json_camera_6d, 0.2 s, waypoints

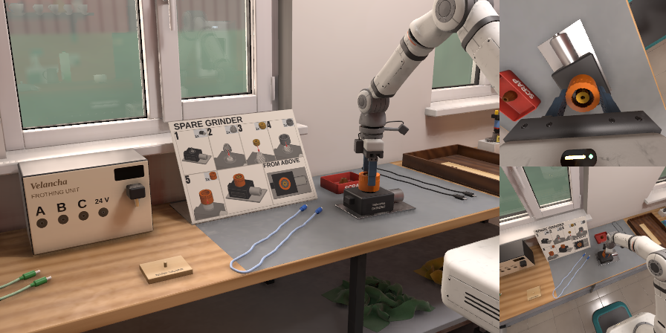R 345 34 1443, 1 96 27, -2 27 -96, 57. Base. Camera 525, -2 -96 -27
{"arm": {"position": [0.345, 0.034, 1.443], "rotation": [1.000, -0.007, -0.022, -0.020, 0.266, -0.964], "gripper": 0.057}, "base": [0.000, 0.000, 0.000]}

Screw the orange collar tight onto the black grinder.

{"arm": {"position": [0.345, 0.034, 1.443], "rotation": [0.869, 0.116, -0.482, -0.495, 0.234, -0.837], "gripper": 0.046}, "base": [0.000, 0.000, 0.000]}
